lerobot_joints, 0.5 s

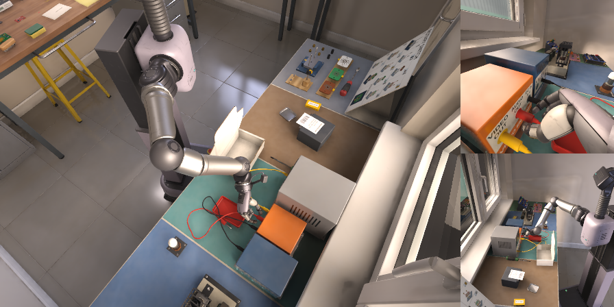R joints 104 69 34 106 31 73 12, 462 -438 56, 64 -19 -74, -37 -93 -8, 12, tips 13 21 104, 13 57 105, 6 36 61, -9 34 55. Torso joints 808. Base. Camera 464 -732 1003, -14 49 -86, 98 21 -4
{"j1.pos": 104.5, "j2.pos": 68.9, "j3.pos": 33.7, "j4.pos": 105.6, "j5.pos": 31.4, "j6.pos": 73.4, "j7.pos": 11.9, "grip.pos": 15, "thumb_x.pos": 13.5, "thumb_y.pos": 21.5, "thumb_z.pos": 104.4, "index_x.pos": 13.2, "index_y.pos": 56.6, "index_z.pos": 105.2, "middle_x.pos": 5.7, "middle_y.pos": 36.1, "middle_z.pos": 61.0, "ring_x.pos": -8.5, "ring_y.pos": 33.7, "ring_z.pos": 54.5, "t1.pos": 808.0, "forward.pos": 0.0, "left.pos": 0.0, "turn_left.pos": 0.0}

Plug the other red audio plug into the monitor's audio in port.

{"j1.pos": 113.1, "j2.pos": 92.1, "j3.pos": 35.4, "j4.pos": 118.4, "j5.pos": 22.0, "j6.pos": 68.5, "j7.pos": 13.7, "grip.pos": 15, "thumb_x.pos": 12.3, "thumb_y.pos": 21.6, "thumb_z.pos": 104.6, "index_x.pos": 13.2, "index_y.pos": 56.6, "index_z.pos": 105.1, "middle_x.pos": 4.7, "middle_y.pos": 36.1, "middle_z.pos": 62.0, "ring_x.pos": -7.9, "ring_y.pos": 33.5, "ring_z.pos": 54.8, "t1.pos": 808.0, "forward.pos": 0.2, "left.pos": -0.1, "turn_left.pos": 0.0}
